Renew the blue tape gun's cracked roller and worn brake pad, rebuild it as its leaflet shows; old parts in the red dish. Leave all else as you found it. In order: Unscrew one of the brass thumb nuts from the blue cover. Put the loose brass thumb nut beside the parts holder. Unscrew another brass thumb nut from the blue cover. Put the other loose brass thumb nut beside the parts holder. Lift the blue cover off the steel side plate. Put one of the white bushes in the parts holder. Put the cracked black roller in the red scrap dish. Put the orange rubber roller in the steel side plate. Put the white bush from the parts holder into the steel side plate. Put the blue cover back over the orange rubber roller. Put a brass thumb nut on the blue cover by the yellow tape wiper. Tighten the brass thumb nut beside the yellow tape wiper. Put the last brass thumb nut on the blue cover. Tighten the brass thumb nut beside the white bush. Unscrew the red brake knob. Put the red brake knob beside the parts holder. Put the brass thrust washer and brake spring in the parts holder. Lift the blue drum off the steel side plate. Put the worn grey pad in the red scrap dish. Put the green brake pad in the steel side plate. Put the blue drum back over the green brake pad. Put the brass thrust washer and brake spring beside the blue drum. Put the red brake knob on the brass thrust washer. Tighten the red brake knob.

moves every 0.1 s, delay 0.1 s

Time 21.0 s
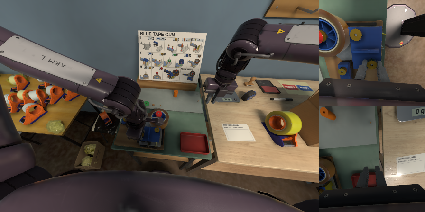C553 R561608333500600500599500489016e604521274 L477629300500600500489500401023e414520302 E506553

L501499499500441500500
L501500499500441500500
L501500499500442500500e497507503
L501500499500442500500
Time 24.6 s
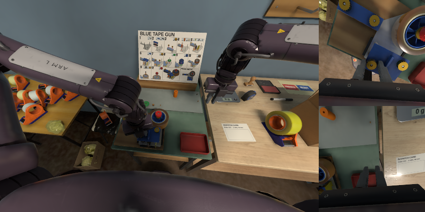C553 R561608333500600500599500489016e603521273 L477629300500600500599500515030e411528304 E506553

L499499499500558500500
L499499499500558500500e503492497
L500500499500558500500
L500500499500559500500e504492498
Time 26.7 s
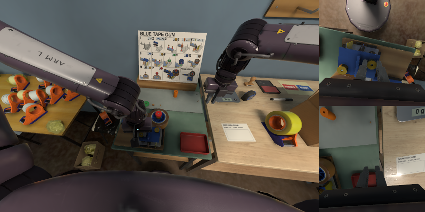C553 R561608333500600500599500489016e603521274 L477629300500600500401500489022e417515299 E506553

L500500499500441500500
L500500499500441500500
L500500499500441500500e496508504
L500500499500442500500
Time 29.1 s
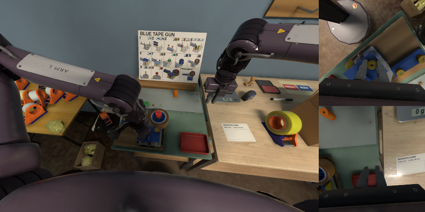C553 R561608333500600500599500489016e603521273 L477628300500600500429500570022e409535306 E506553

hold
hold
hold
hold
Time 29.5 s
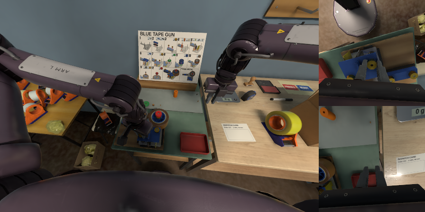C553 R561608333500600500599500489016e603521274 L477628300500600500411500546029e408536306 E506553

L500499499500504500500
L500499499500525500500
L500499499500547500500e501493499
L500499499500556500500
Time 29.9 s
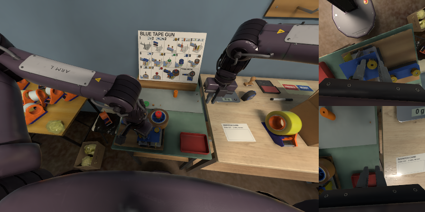C553 R561608333500600500599500489016e603521273 L477628300500600500420500560030e408536306 E506553

L499500499501558500500
L499500499501559500500e501493498
L500499499500559500500
L500499499500559500500
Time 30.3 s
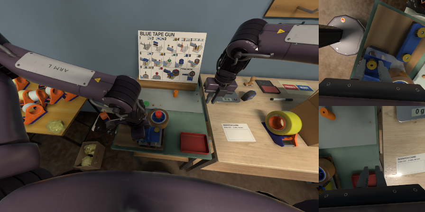C553 R561608333500600500599500489016e603521273 L477628300500600501496499600030e409532305 E506553

L500500499500558500500e502493499
L499500499500558500500
L499499499500558500500
L500499498500559500500e503493498
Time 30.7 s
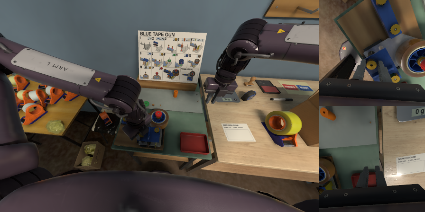C553 R561608333500600500599500489016e603521273 L477629300500600500575500566030e410529304 E506553

L500499499501559500500
L500499499501558500500e503492498
L500500499500558500500
L499500499500558500500e503493498
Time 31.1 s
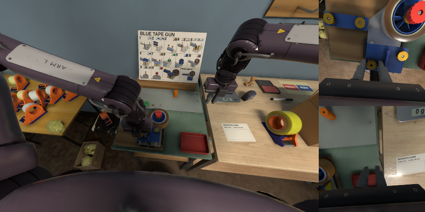C553 R561608333500600500599500489016e603521273 L477628300500600500598500482030e411526303 E506553

L499500499500558500500
L499499499500559500500
L500499499500559500500e504492497
L500499499500558500500
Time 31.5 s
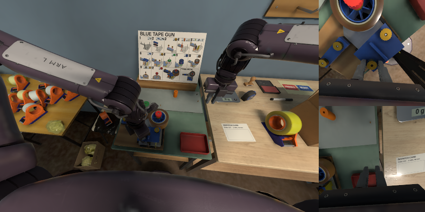C553 R561608333500600500599500489016e603521273 L477628300500600500547500412030e412523303 E506553

L500499499500558500500
L499500499500559500500e504492497
L499500499500559500500
L500499498500558500500
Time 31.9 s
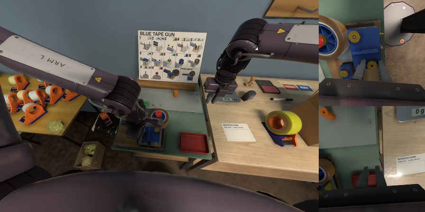C553 R561608333500600500599500489016e603521273 L477628300500600500460500408030e414519301 E506553

L500499499500558500500e505491497
L499500499500558500500
L499500499500555500484
L500500499500534500500
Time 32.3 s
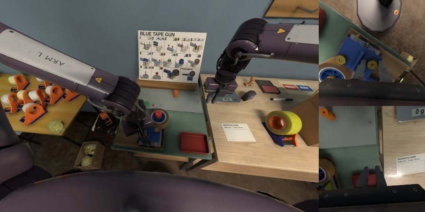C553 R561608333500600500599500489016e603521273 L477628300500600500404500474030e416515299 E506553

L500499499
hold
hold
hold
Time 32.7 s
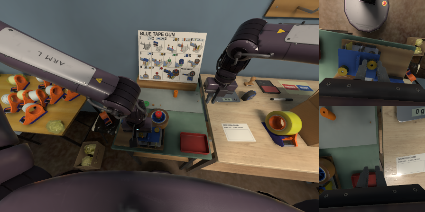C553 R561608333500600500599500489016e603521273 L477628300500600500400500503023e417515299 E506553

L500499499500475499500e499502501
L500499499500450499500
L500499499500442500500
L500499499500442500500
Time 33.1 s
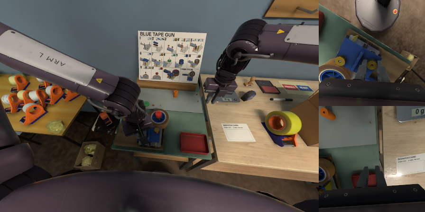C553 R561608333500600500599500489016e603522274 L477629300500600500410500456023e416516300 E506553

L500499499500442499500e496509502
L500499499500442500500
L500499499500441500500
L500499499501441500500e496508503
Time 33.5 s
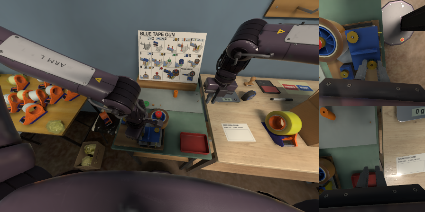C553 R561608333500600500599500489016e603521273 L477628300500600500478500403023e414520301 E506553

L500499499500442500500
L500499499500441500500e497507503
L500499499501441500500
L500499499500442500500
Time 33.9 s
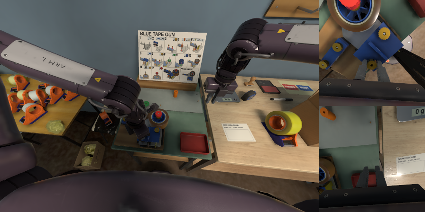C553 R561608333500600500599500489016e603522273 L477628300500600500563500422023e412523302 E506553

L500499499500442500500e498507502
L500499499500441500500
L500499499500441500500
L500499499500442500500e499505502
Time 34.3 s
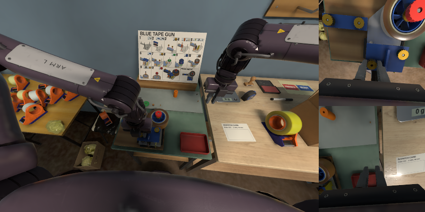C553 R561608333500600500599500489016e603521273 L477628300500600500600500501023e411526303 E506553

L500499499500442500500
L500499499500441500500
L500499499500441500500e498507502
L500499499500441500500
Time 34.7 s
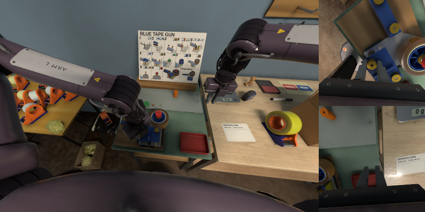C553 R561608333500600500599500489016e603521273 L477628300500600500562500578023e410530304 E506553

L500499499500441500500
L500499499500442500500e499506502
L500499499500442500500
L500499499500441500500e499506502
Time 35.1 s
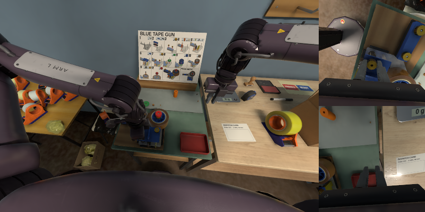C553 R561608333500600500599500489016e603521273 L477628300500600500478500597023e409533305 E506553

L500499499500441500500
L500499499500446500514e499504501
L500499499500466500507
hold
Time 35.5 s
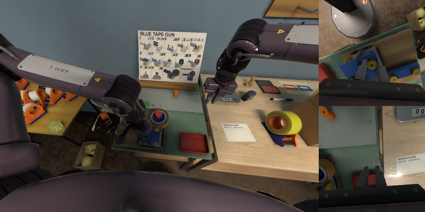C553 R561608333500600500599500489016e603521273 L477628300500600500413500550023e409535306 E506553

hold
hold
hold
L500500499500504500500
L500500499500523500500
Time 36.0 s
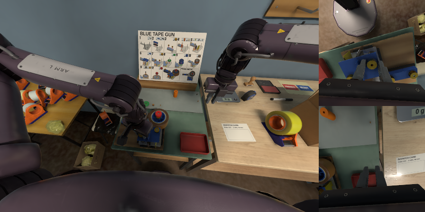C553 R561608333500600500599500489016e603521273 L477628300500600500411500546030e409535306 E506553

L500499499500545500500
L500499499500554500500e501493499
L499500498500555500500
L499499498500556500500
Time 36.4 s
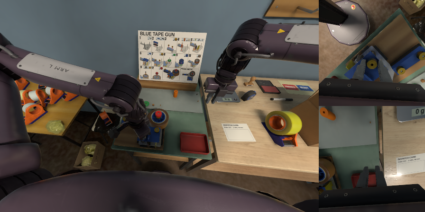C553 R561608333500600500599500489016e603521273 L478628300500600500450500587030e409534306 E506553

L500499499500556500500e501494499
L500500500500555500500
L499500499500555500500e502493498
L499499499500556500500
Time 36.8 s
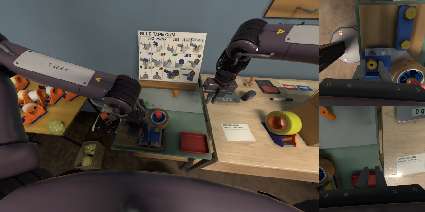C553 R561608333500600500599500489016e603521273 L477628300500600500532500595030e410531305 E506553

L499499499501555500500
L500499499501555499500e502492497
L500499499500556500500
L499499499500556500500
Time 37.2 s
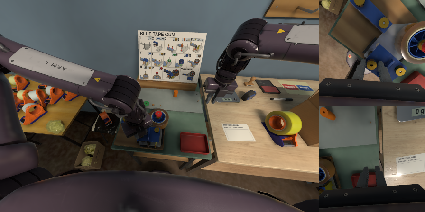C553 R561608333500600500599500489016e603521273 L477628300500600500592500538030e410528304 E506553

L500500499500556500500
L500500499500555500500e504494499
L500500499500555500500
L500499499500556500500e503492498
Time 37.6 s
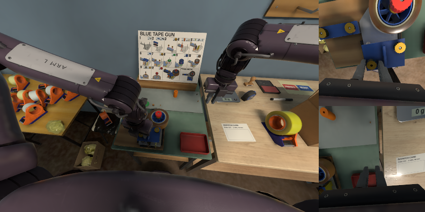C553 R561608333500600500599500489016e603521273 L477628300500600500589500455030e412525303 E506553

L499499499500556500500
L499499499500555500500e503492497
L499500499500555499500
L500500499500556499500
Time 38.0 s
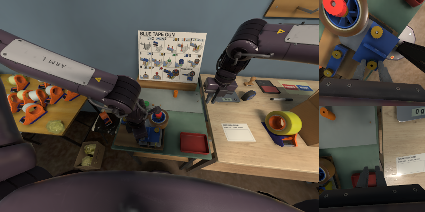C553 R561608333500600500599500489016e603521273 L477628300500600500525500403030e413522302 E506553

L500499499501556500500e505492498
L499499499501555500500
L500499498500555500500e505492497
L500500499500555500500
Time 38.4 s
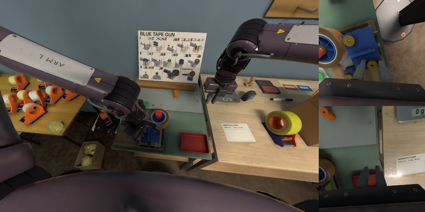C553 R561608333500600500599500489016e603521273 L477628300500600501443501418030e414519301 E506553

L500500499500552500484
L499499499500532500500
L499499499500511500500
hold
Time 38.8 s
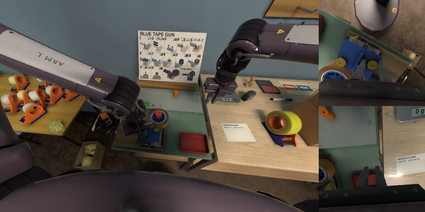C553 R561608333500600500599500489016e603521273 L477628300500600500404500473030e416516300 E506553

hold
hold
hold
hold
L500500499500476500500e501501501
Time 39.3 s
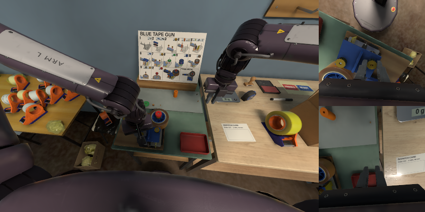C553 R561608333500600500599500489016e603521274 L477628300500600500403500475023e416516300 E506553

L500500499500452500500
L500500499500445500500
L500500499500445500500
L500500499500445500500e497507504
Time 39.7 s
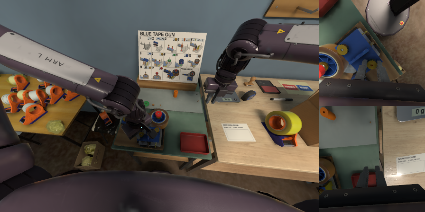C553 R561608333500600500599500489016e603521274 L477628300500600500432500426023e415518300 E506553

L501500499500445500500
L501500499500444500500
L501500499500444499500e496508503
L501500499500444499500
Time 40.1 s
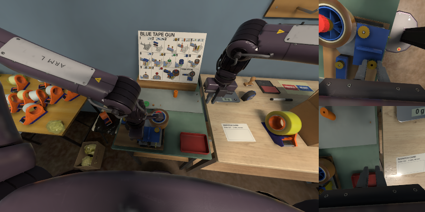C553 R561608333500600500599500489016e604522274 L477628300500600500511500401023e413522302 E506553

L501500499500445500500
L501500499500445500500e497507503
L501500499500444499500
L500500499500444500500
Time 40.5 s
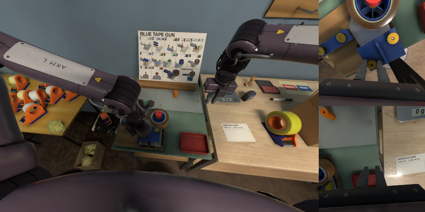C553 R561608333500600500599500489016e604522274 L477628300500600500582500442023e412525303 E506553

L500500499500444500500e498506502
L500500499500445499500
L500500499500445500500
L500500499500444500500e499507503
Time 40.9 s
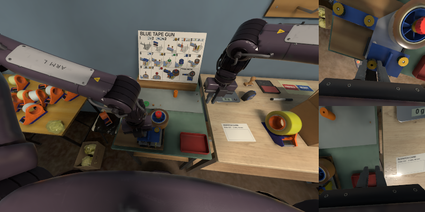C553 R561608333500600500599500489016e603521274 L477628300500600500597500524023e410528304 E506553

L500500499500444499500
L500500499500445500500
L500500499500445500500e499505502
L500500499500444500500
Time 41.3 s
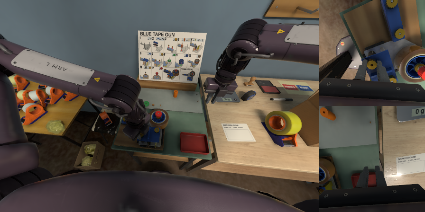C553 R561608333500600500599500489016e603522273 L477628300500600500546500589023e410531305 E506553

L500500499500444500500
L500500499500444500500e498505501
L500500499500445500500
L500500499500445500500
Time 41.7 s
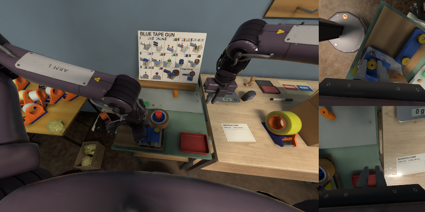C553 R561608333500600500599500489016e604521273 L477628300500600500463500593023e409533305 E506553

L500499499500448500500e501497500
L500498499500468500500e502489498
L500497499500489500500
hold
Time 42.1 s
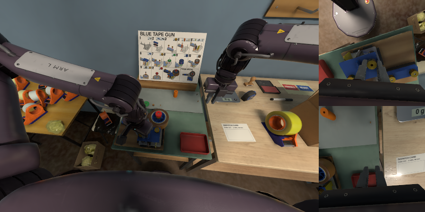C553 R561608333500600500599500489016e604521273 L477628300500600500412500548023e409532305 E506553

L500498499
hold
hold
L500494499
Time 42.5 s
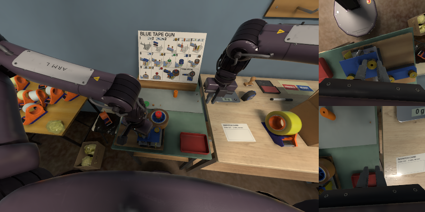C553 R561608333500600500599500489016e603522273 L477627300500600500411500546023e409532305 E506553

L499488500501501500500
L496486506500504500500
L493487515500509500500
L487492530500516500500e489496491
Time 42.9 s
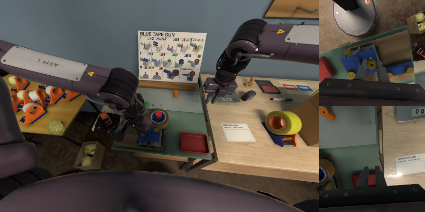C553 R561608333500600500599500489016e603522274 L476622302500600500414500550023e407530303 E506553

L482497542500523500500e489498492
L480499549500526500500e492500495
L479500551501528500500e497500498
L479499551501528500500e502499500
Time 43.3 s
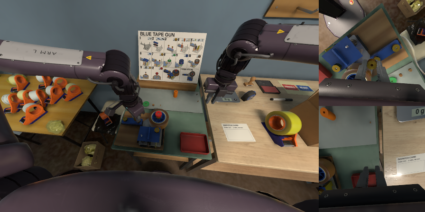C553 R561608333500600500599500489016e604522273 L469621322500600499436501577023e403529300 E506553

L480499550501528500500e507498503
L480499550501528501500
L480499551501528501500
L480503550501528500500
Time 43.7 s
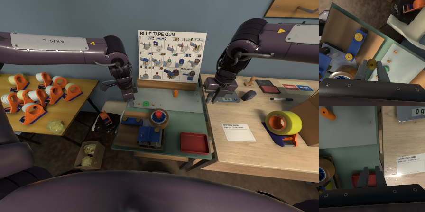C553 R561608333500600500599500489016e604521273 L460621345500600499474501597023e404528300 E506553

L481509546501526500500
L486520535501520500500
L492530522501513500500e512521515
L496528510501507500500
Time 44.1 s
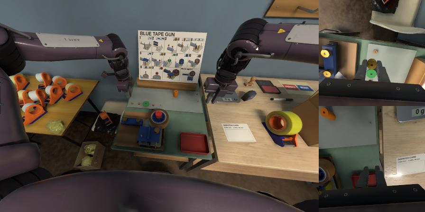C553 R561608333500600500599500489016e604521273 L453627363500600499508501600023e411530305 E506553

L499520502501502500500
L501510499e502511504
hold
L500499498
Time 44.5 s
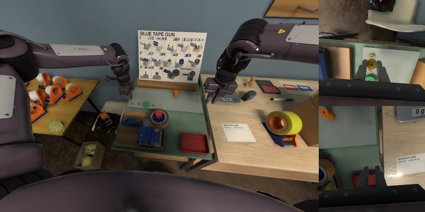C553 R561608333500600500599500489016e604521273 L453635365500600500511500599023e412537308 E506553

hold
L500500499
L500505499
L500511498
L501518498
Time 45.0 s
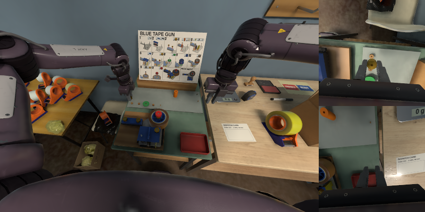C553 R561608333500600500599500489016e604521273 L453636365500600500511500599023e412538308 E506553

L501522498e502520506
L500519498e501519505
L499512499
L500505499
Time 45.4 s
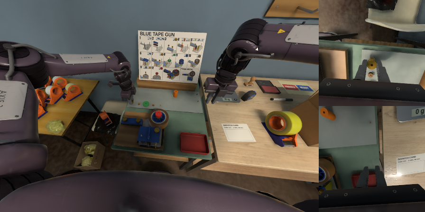C553 R561608333500600500599500489016e604521273 L453645364500600500511500599023e412544310 E506553

hold
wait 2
L500500499500500500515
L500500499500500500509
hold
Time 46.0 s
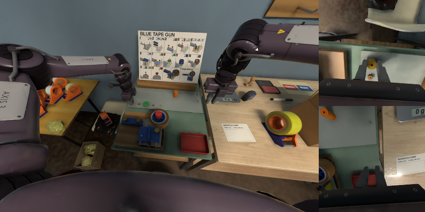C553 R561608333500600500599500489016e604521273 L453646365500600500511500599023e412545310 E506553

hold
hold
hold
hold
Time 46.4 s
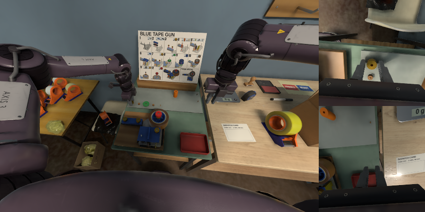C553 R561608333500600500599500489016e604521273 L453647365500600500511500599032e413545310 E506553

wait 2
L500492499
L500482498
L500468497500501500500
L502457495500504500500
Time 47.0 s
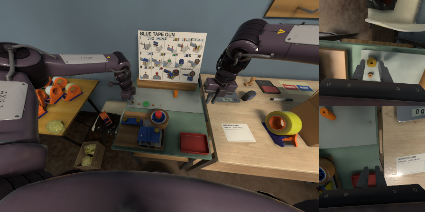C553 R561608333500600500599500489016e604521273 L453643365500600500511500599032e412544309 E506553

L508453488500511500500
L514454480500519500500
L522464470500529500500e502476492
L528476462500538501500e504479493
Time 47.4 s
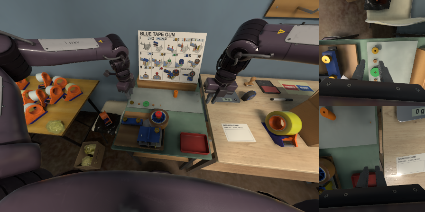C553 R561608333500600500599500489016e604521273 L457624360500600501528499596032e409534305 E506553

L531489457499543501500e505486496
L532496456499545500500e507489499
L532499456499545500500e510490501
L532499455500545500500e513491502
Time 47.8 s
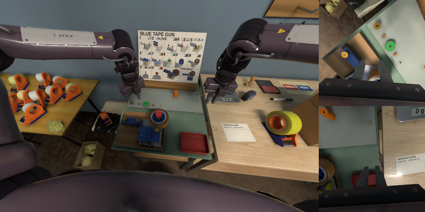C553 R561608333500600500599500489016e603521273 L469617342500600500579500561032e410526303 E506553

L533500455500545499500e517492503
L533500455500544500500e520491504
L532499456499544500500e524490505
L531500458499543500500e525491505
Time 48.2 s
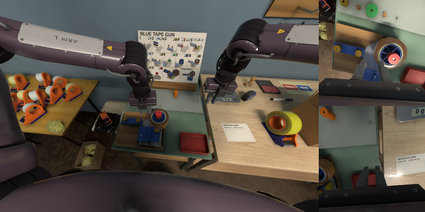C553 R561608333500600500599500489016e603521273 L484617322500600501600500496032e417522303 E506553

L525502465500535499500e523494504
L518504473500526499500
L509508485499515500500
L503512494499505500500
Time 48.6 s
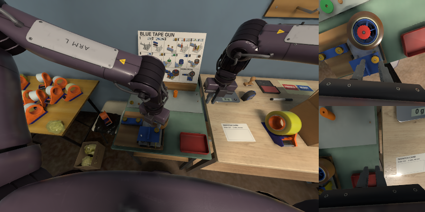C553 R561608333500600500599500489016e603522274 L494618307500600501583501444032e426518305 E506553

L500509498
hold
hold
hold
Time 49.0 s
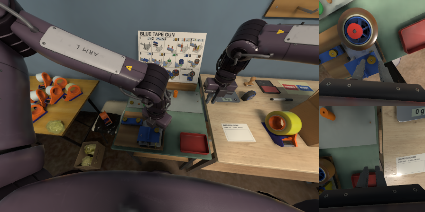C553 R561608333500600500599500489016e603522273 L496622306500600500580500441032e429520306 E506553

hold
hold
L499499500
hold
